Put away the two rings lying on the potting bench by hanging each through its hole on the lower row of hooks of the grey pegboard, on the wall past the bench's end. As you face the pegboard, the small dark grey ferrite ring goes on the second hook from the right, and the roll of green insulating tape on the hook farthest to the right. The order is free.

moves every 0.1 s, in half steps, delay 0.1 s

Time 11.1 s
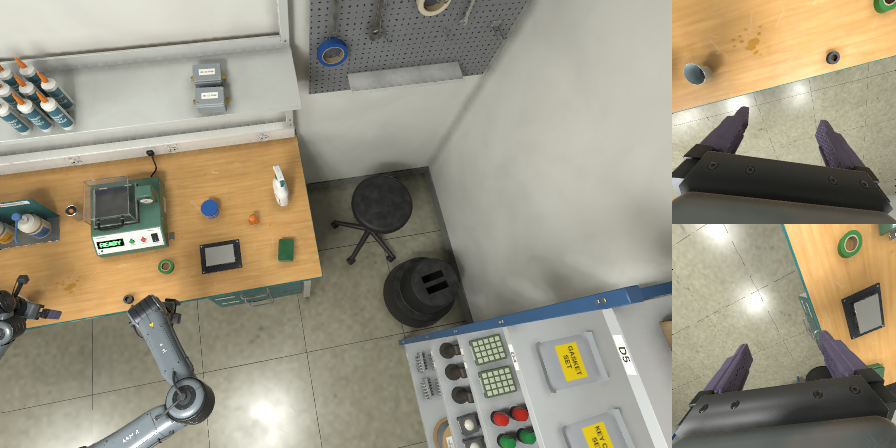C571 R388870285496600505506496600094e433777227 L279873290504600503597497477094e248839211

hold
B502497500
B508488500
B515477500
B522466500
B527458501
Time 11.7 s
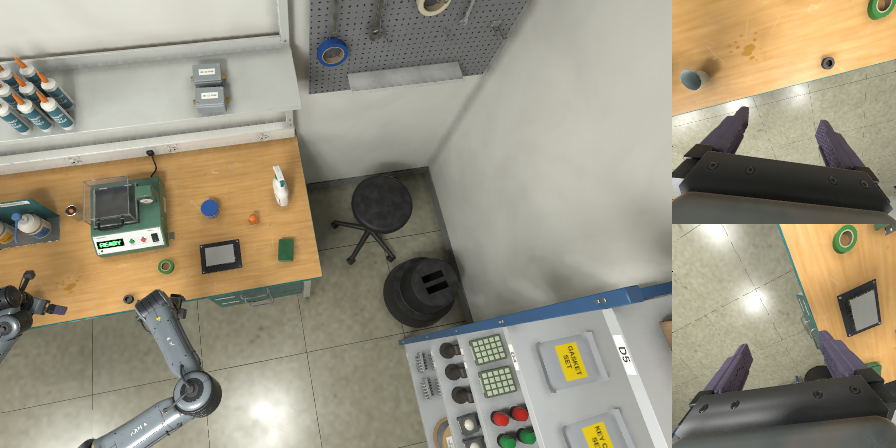C571 R394870290496600505506496600094e438777231 L284873296504600503597497477094e252839215

B531453501
B533450501
B533450500
B531453500
B527459501
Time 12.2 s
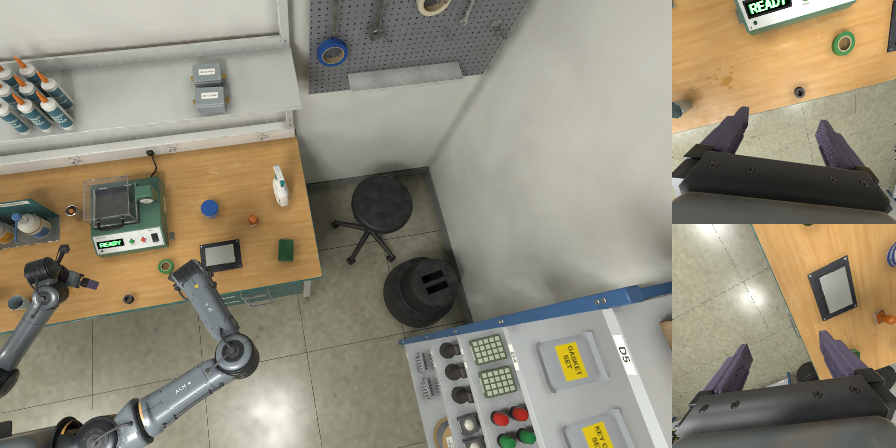C571 R419870315496600505505496600094e464777257 L309873321504600503597497477094e279839241

B521467501
B514478500
B507489500
hold
hold
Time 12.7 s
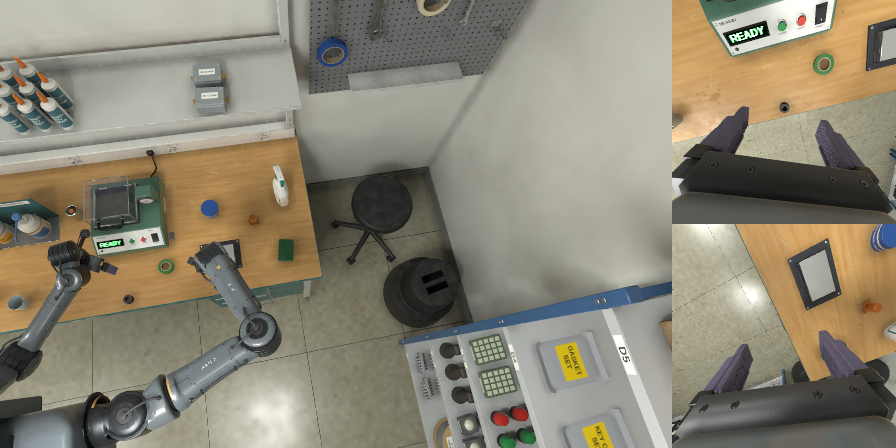C571 R428870324496600505505496600094e473777267 L318873329504600503597497477094e288839250

hold
hold
hold
hold
R479502502503508507500 L498498498502510502500
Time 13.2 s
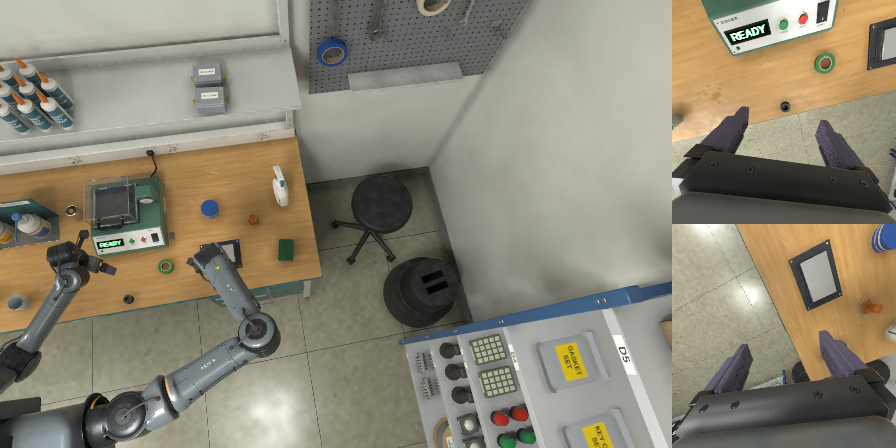C571 R427870324496600505505496600094e473777266 L318873329504600503597497477094e288839250

R456506504507516516496 L498496498503524505500
R432510505513526525500 L497492495504540509500
R411510509518534532493 L498490491507554514496
R396510510519538536500 L496488491509570516500
R392512511521540539494 L496486491509580518495
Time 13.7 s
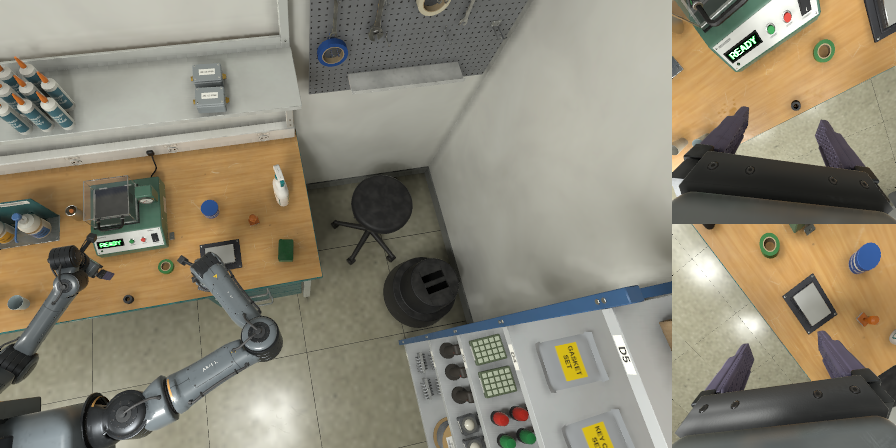C571 R407873326476595521533488594087e474780264 L317871327496600508578509438094e284841247

R390510511523542539500 L496484491508582520500
R392508511522542541497 L496486489506580522500
R391508513522542541500e484534517 L496488491504572521500
R394508511522542541500e474542527 L497490493502564519497
R400506511521540539500 L497488493500566520500
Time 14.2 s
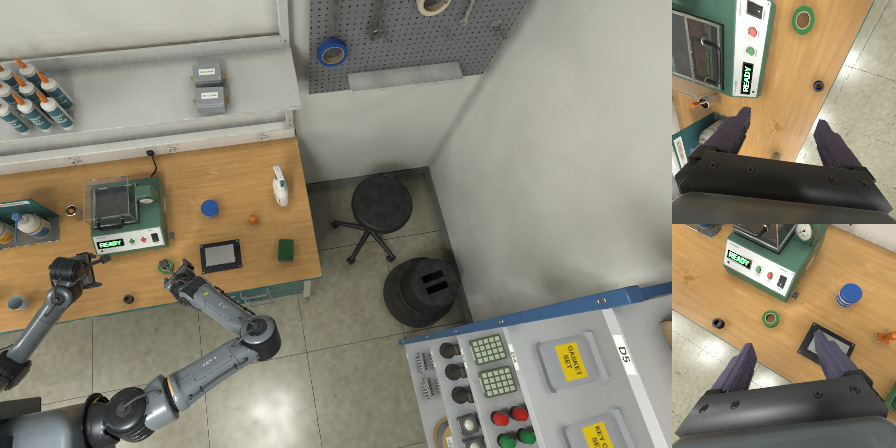C571 R378875329458574552571490570081e471789267 L316867325487597520514522404086e278844243

R413506509520536535497 L498488491499570524500
R433504507515528527500 L498490491501574527500
R458504504511518518500 L498490491499572526497
R479502502506510509500 L500492492497566526500
L499492494497562526500
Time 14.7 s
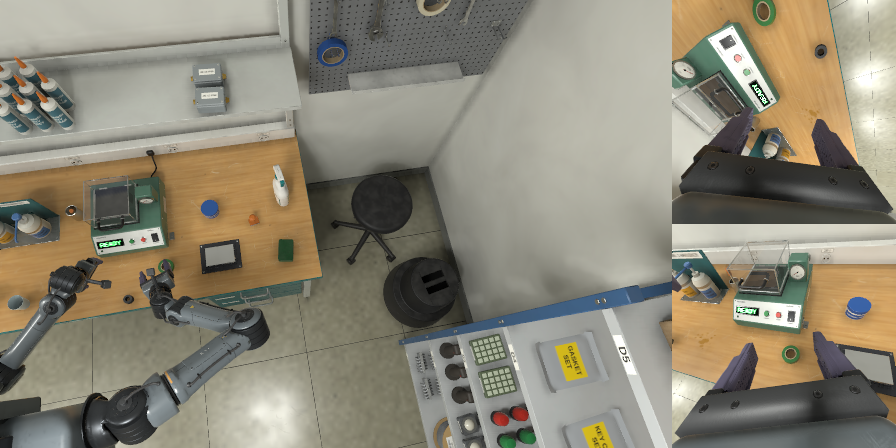C571 R362877331458558569586500552078e462802273 L315864323480593531446516418083e273846240

R498500502 L497494493496566530500
L498494491496572532497
L498494489494570531500
R500500500 L498496489494564531500
L499496494496562532500
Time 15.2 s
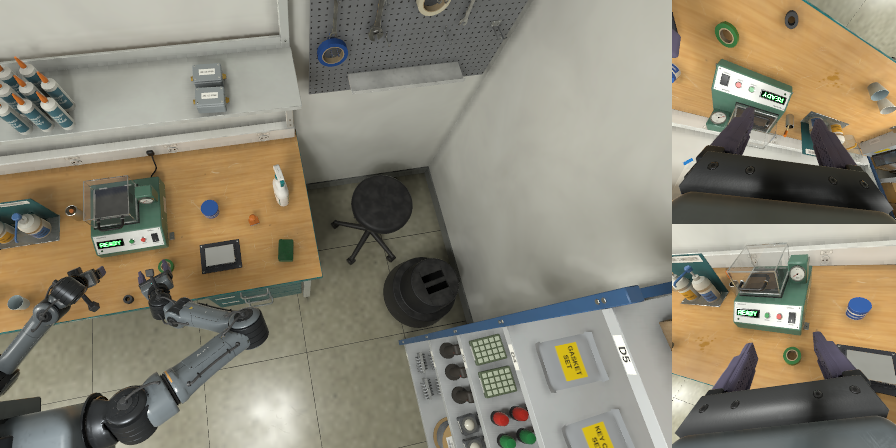C571 R362877331458558570586500551078e462802273 L315862320477588541406490468080e269847237

L499496494493562533497
L500498492493566537500
L500500490492570539500
L498502491493564537500
L499502494493558535497
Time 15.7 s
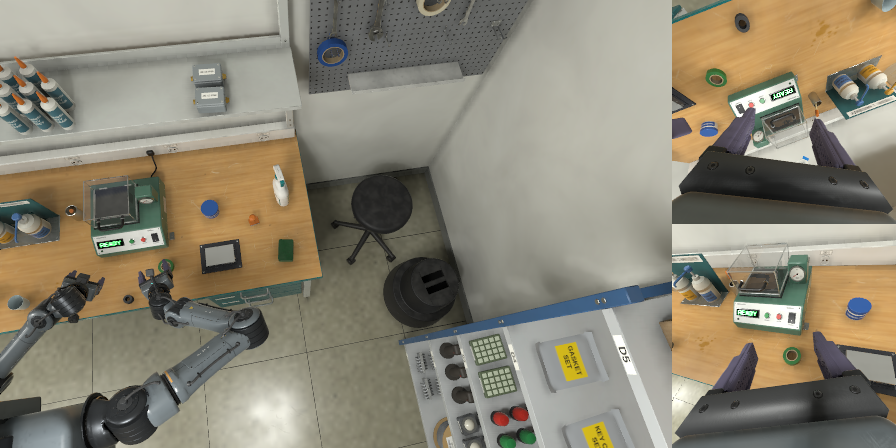C571 R362877331458558570586500551078e462802273 L315862318476582551414457529077e264847235

L500502492493558537500
L500504490492562539500
L500506490491566543500
L500508492493566546500
L501506494494560540500
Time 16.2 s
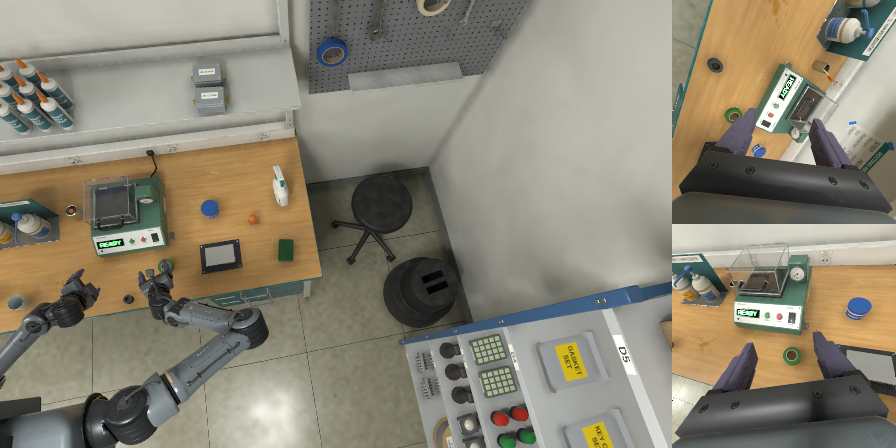C571 R362877331458558570586500551078e462802273 L315863316478578559461437568074e260847233

L499508494495552538496
L500510490494556542500e485492503
L500510490493562546494e478490506
L502512490495562548500e471482515
L502514492495560548500e469474524
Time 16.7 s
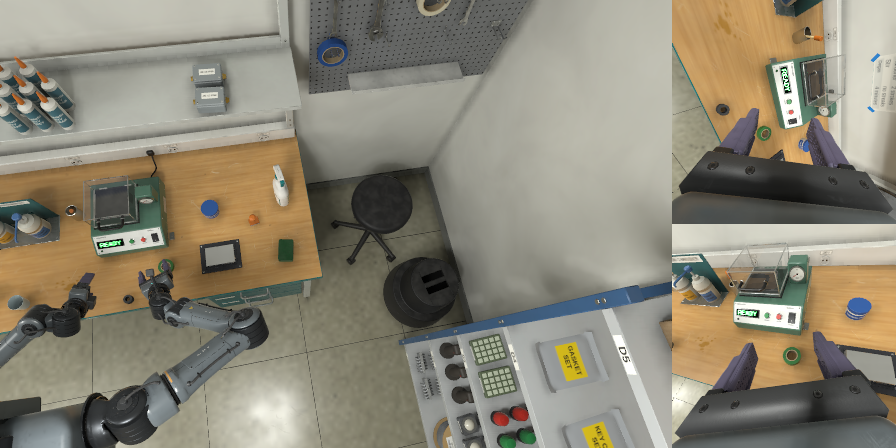C571 R362877331458558570586500552078e462802273 L315866313483572568537441572068e252843235

L502514492495556544500e468468528
L502514492496552540497e466458536
L502518490497556544500e462434560
L504520489498560549500e457402583
L502522490501556545500e465376593
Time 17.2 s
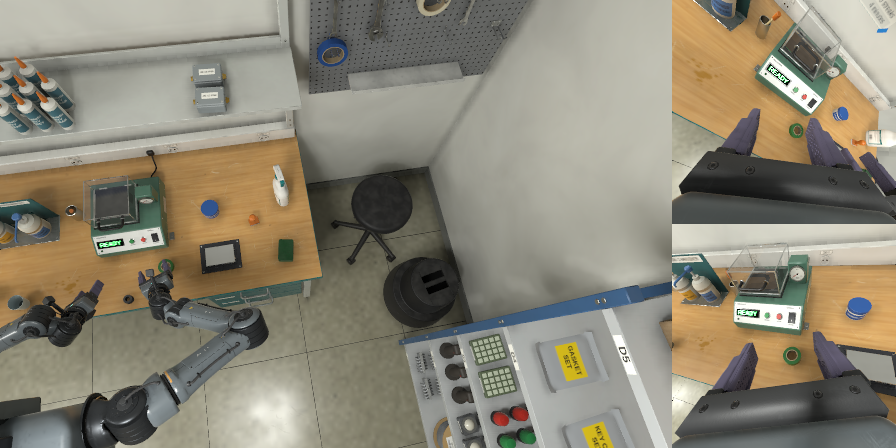C571 R362877331458558570586500551078e462802273 L316870310492567574589472536065e242825250

L502524490500550539496e484366591
L502528488500544531500e505364578
L503530486501538525500e521370569
L499530485504536523500e536386554
L498520489501524515500e514440523
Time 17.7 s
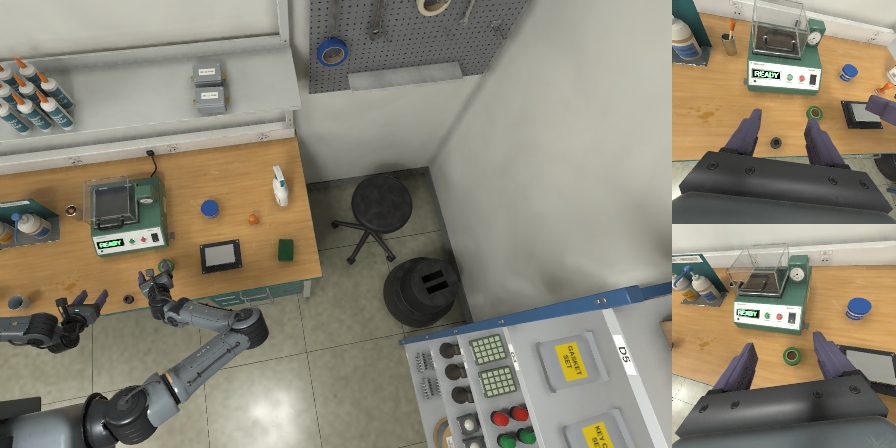C571 R362876331458558570586500551078e462802273 L316878307503563577600500496061e245790271

Le476504489
L499504496498502500500e459534469
Le460536467
Le467534469
Le475534471
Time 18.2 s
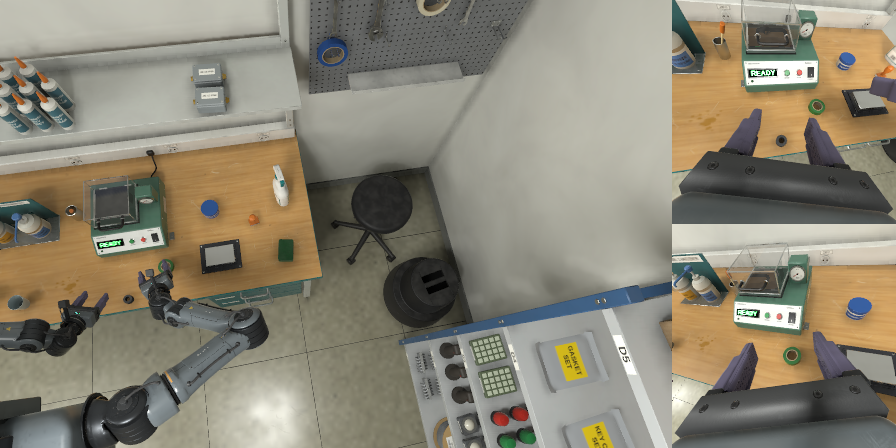C571 R362877331458558570586500552078e462802273 L316879306505564577600502492061e238794266

Le479534471
Le481534472
Le485534473
Le489536471
Le492538470
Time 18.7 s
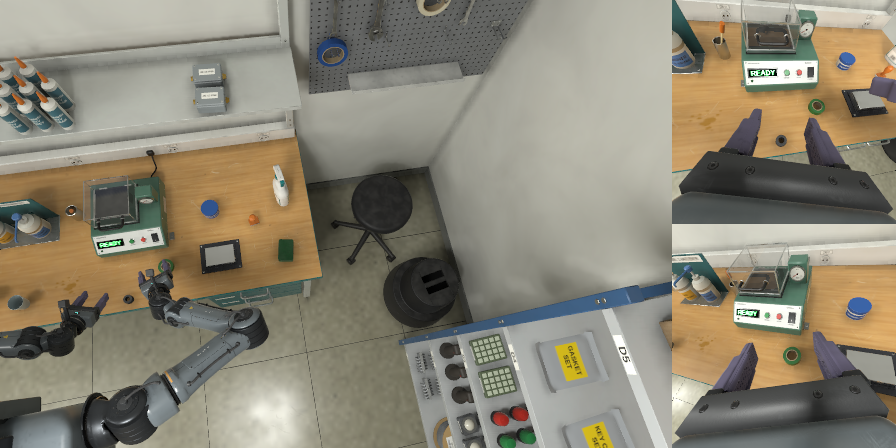C571 R362876331458558570586500551078e462802273 L316879306505564577600502492061e231808255

Le496542469
Le498544467
Le501546465
Le505548462
L502518492504510499495e496536460
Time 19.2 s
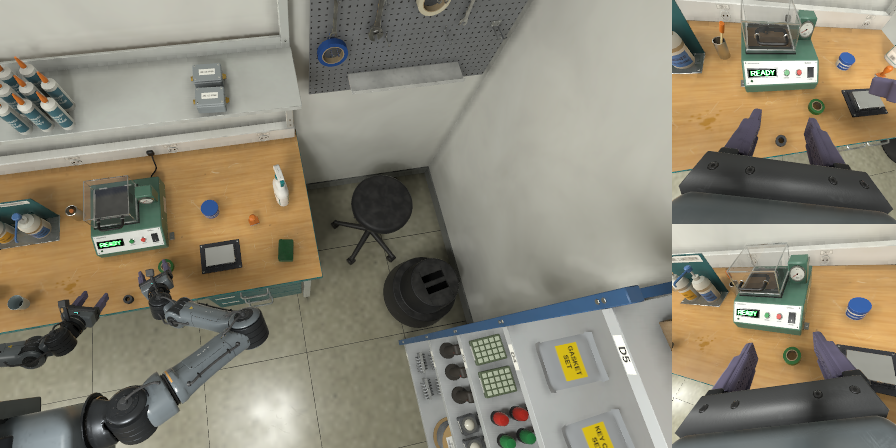C571 R362877331458558570586500551078e462802273 L316879306505564577600502492061e230821245

L504552478509530498500e481514464
L504566472509536498493
L502552478505528497500
L505532487503518496500
L503514495
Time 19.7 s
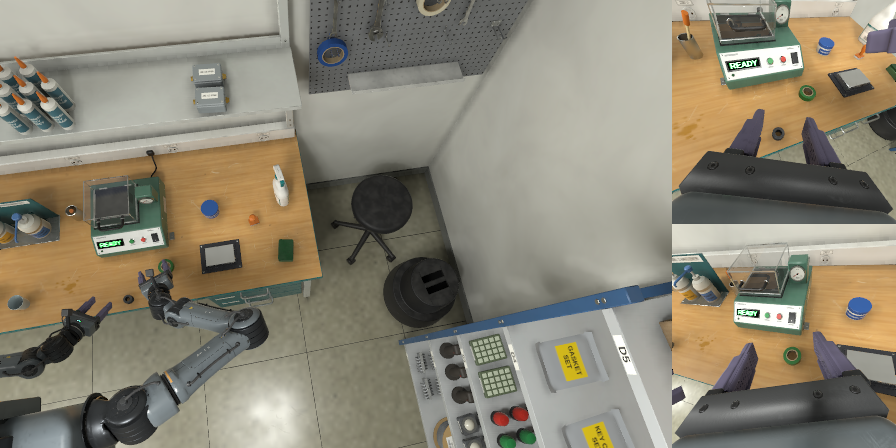C571 R362877331458558570586500551078e462802273 L317891302524560577595501470054e226823238

hold
L500500498500502500500
L500500500
L500500500
hold
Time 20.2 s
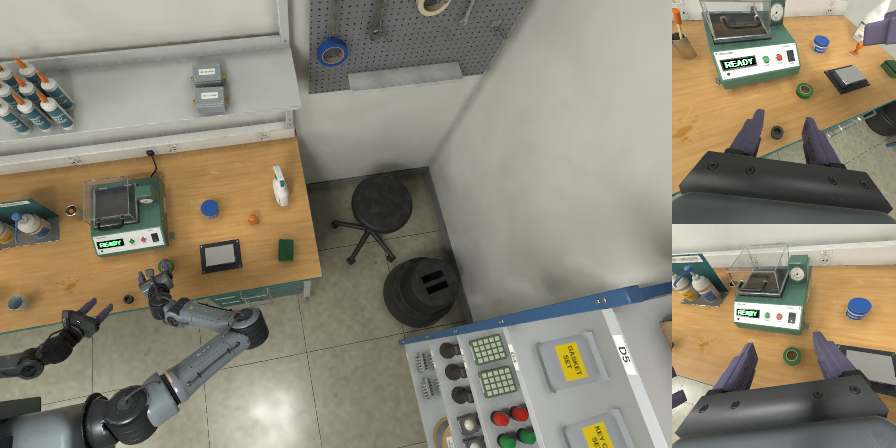C571 R362877331458558570586500551078e462802273 L317892301526559576595500467054e225823238

R500504500 L500504500
R500514500e500514500 L500514500e500512500
R500530500e500530500 L500530500e500530500
R500542498e500542502 L500542498e500542500
R500550498e498548502 L500550498e502546500
R500552500e496548501 L500552500e504546501
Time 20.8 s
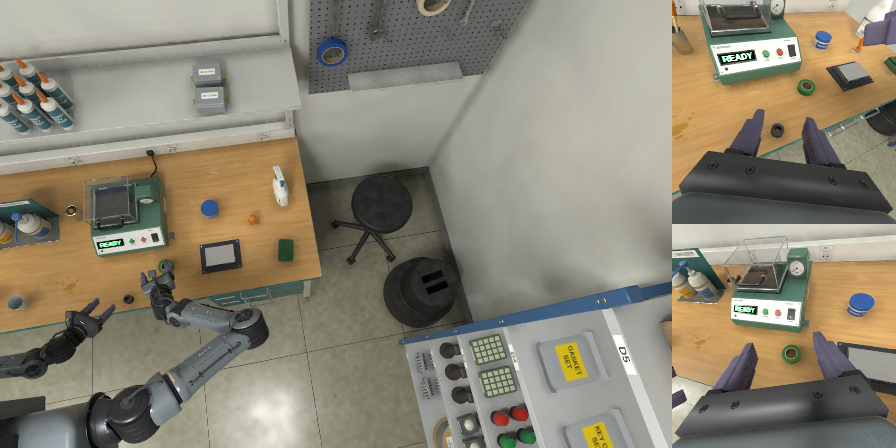C571 R362884331458558570586500551078e462811273 L317900301526559576595500467054e226831238

R500546502e498544500 L500546502e502542498
R500538500e500540500 L500538502e500538500
R500538500e500540500 L500538500e498538500
R500536500e500538500 L500536500e498538500
R500536500e500538500 L500536500e498538500
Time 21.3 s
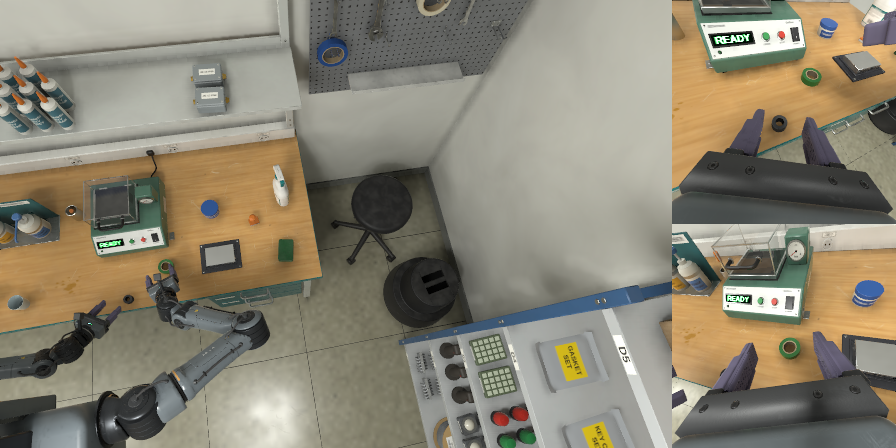C571 R362896331458558570586500551078e461822273 L317912301526559576595500467054e226842238

R500538500e500538500 L500538500e498538500
R500532500e502536500 L500532500e496536499
R500518500e504524499 L500518500e496526501
hold
hold
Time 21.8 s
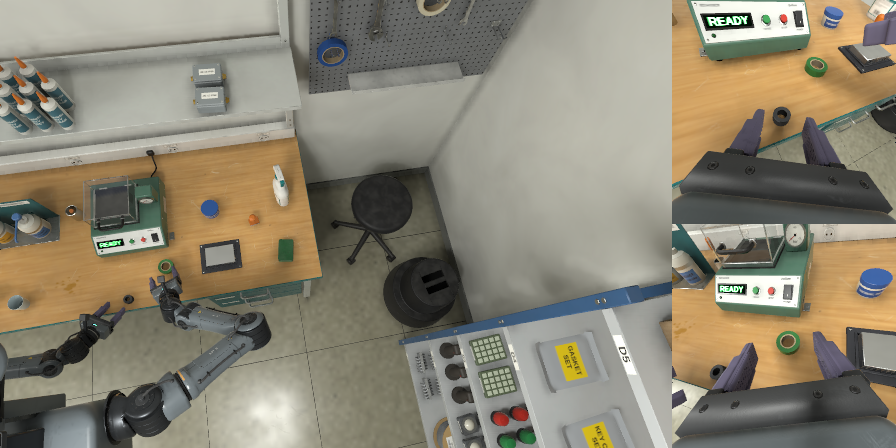C571 R362904331458558570586500551078e462829273 L317919301526559576595500467054e225850238

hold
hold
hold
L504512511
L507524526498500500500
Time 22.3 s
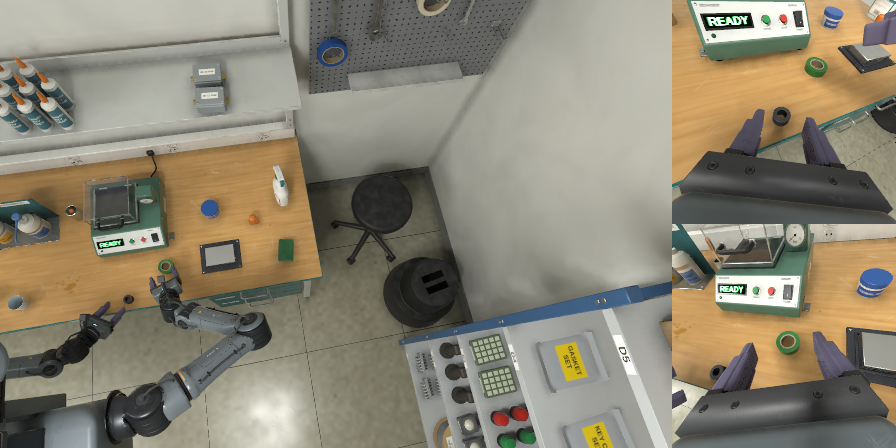C571 R362904331458558570586500551078e462829273 L317919301526559576595500467054e226850238

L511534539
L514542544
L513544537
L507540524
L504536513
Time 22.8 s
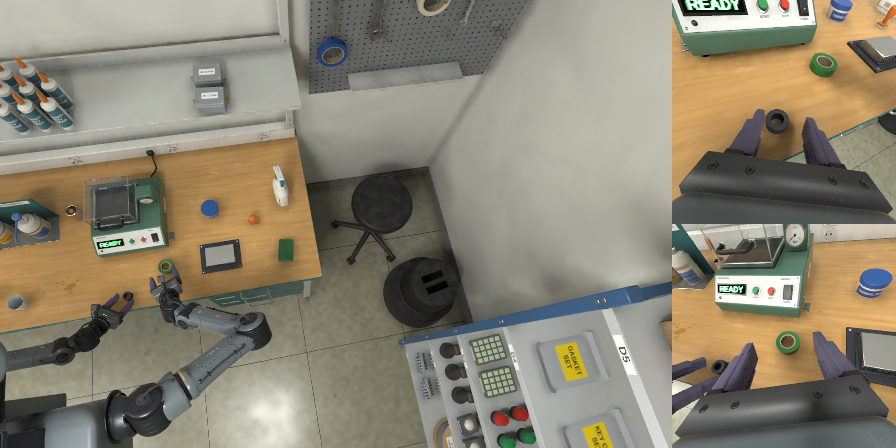C571 R362904331458558570586500551078e462829273 L320931312526560576595500467054e233854242

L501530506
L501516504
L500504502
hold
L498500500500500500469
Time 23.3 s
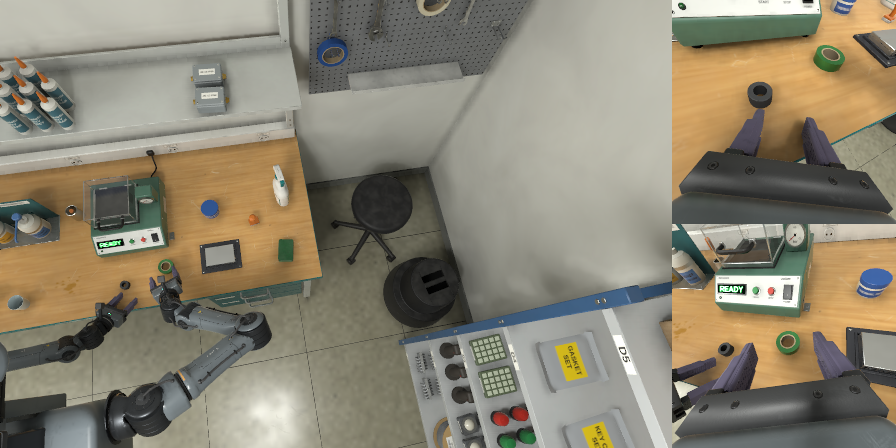C571 R362904331458558570586500551078e462829273 L321935313526560576595500467054e236856242

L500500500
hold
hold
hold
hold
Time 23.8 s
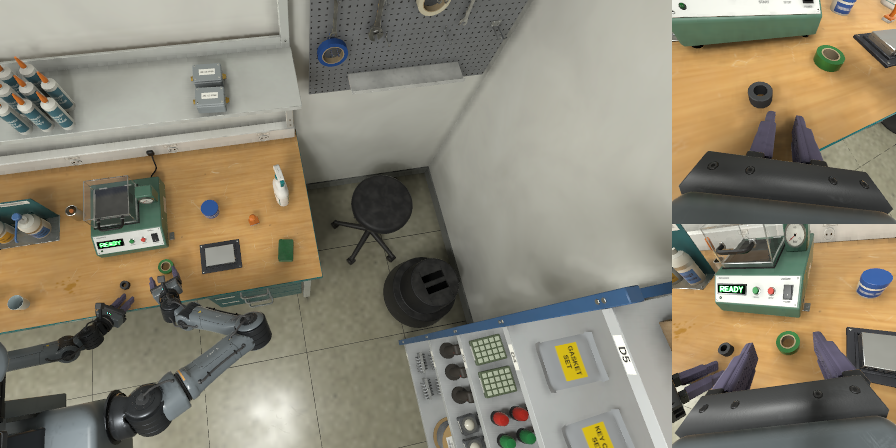C571 R362904331458558570586500551078e462829273 L321935313526560576595500467023e236856242

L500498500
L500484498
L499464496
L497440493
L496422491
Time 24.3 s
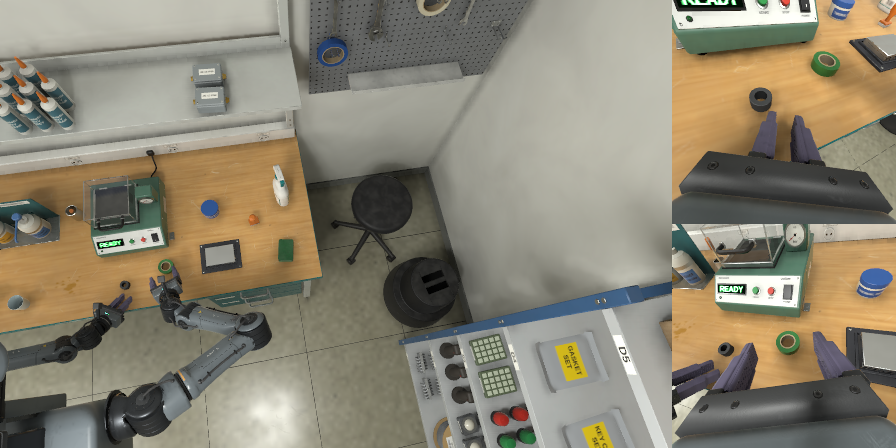C571 R362904331458558570586500551078e462829273 L320927312526560576595500467023e232853242

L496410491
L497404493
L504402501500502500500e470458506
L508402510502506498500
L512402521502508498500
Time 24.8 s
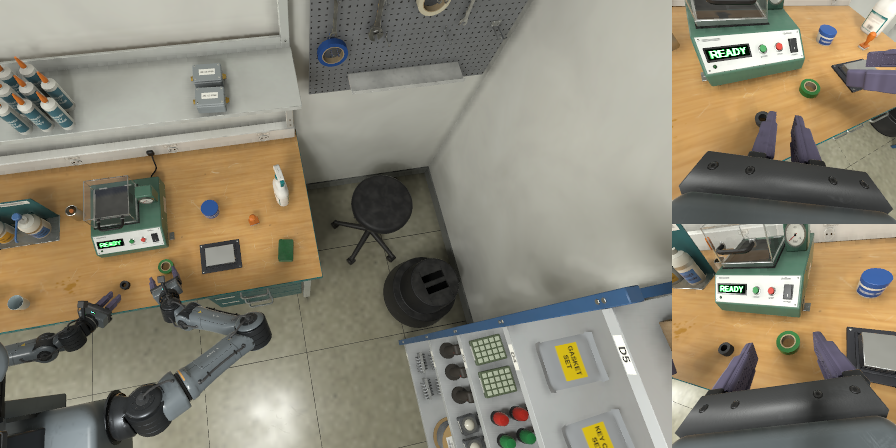C571 R362904331458558570586500551078e462829273 L321901311528559576594500465023e223843242

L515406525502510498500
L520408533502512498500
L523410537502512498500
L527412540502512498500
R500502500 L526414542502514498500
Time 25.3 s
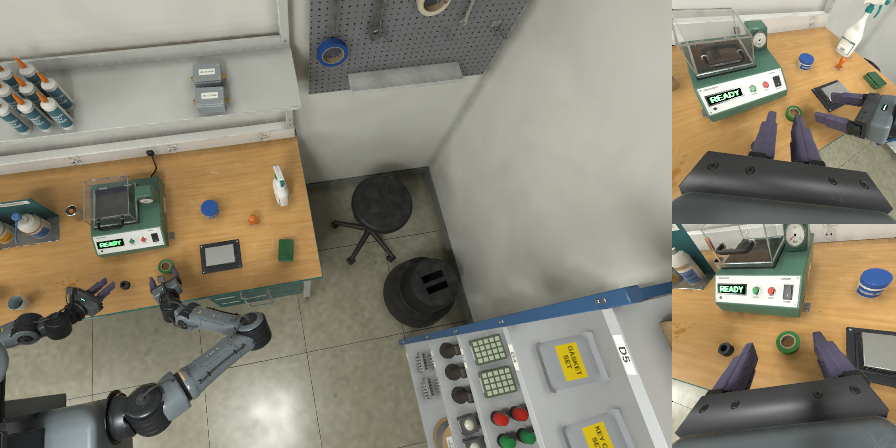C571 R362904331458558570586500551078e462829273 L326875320537556574590500456023e223834249

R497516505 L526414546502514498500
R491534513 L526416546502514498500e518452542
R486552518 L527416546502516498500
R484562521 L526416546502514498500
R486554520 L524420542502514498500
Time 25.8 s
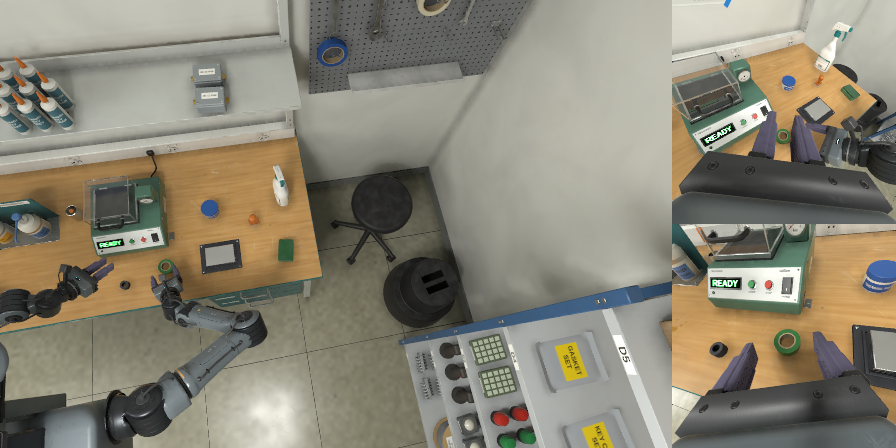C571 R359915335458558570586500552078e456835276 L334852333548554570583499444023e228822259

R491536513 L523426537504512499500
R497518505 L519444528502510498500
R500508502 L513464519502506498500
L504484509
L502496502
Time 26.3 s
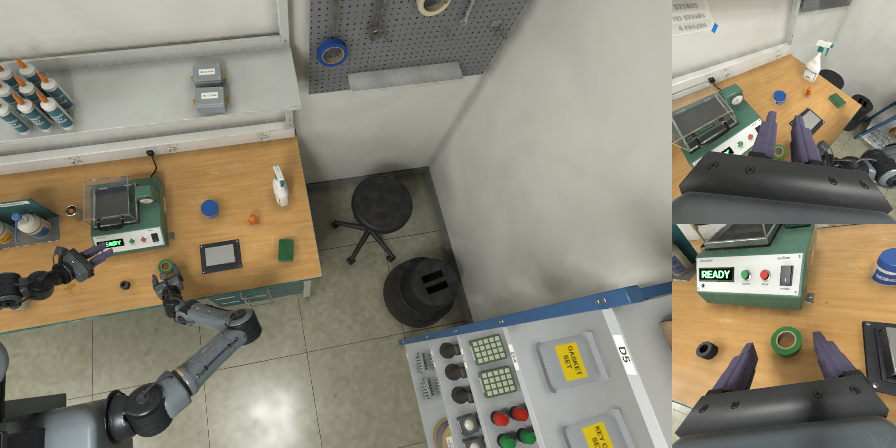C571 R358920337458558570586500551078e453838277 L338839339553552567578500438023e232815264

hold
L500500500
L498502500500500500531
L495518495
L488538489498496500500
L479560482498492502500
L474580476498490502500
